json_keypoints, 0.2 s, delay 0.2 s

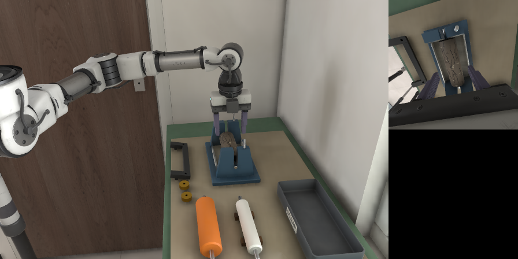R 777 150 131, 1 1 -100, 97 -22 1, 68. Base. Camera 463 -614 583, 22 85 -48, 96 -28 -5
{"arm": {"points": [776.1, 149.4, 251.0, 734.0, 159.9, 130.8, 819.9, 140.1, 131.3]}, "base": [0.0, 0.0, 0.000]}

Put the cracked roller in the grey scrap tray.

{"arm": {"points": [776.1, 149.0, 200.7, 734.1, 159.4, 80.4, 820.0, 139.6, 81.0]}, "base": [-0.1, 0.2, 0.000]}
